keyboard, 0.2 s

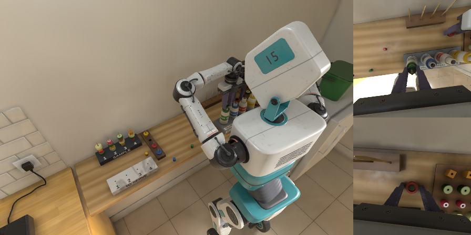R 382 937 1089, 0 100 0, 89 0 46, 56. L 250 781 859, 0 100 0, 84 0 54, 28. Base. Camera 921, -3 71 70, 100 4 0

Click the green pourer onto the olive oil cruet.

L> f2 w1 x28
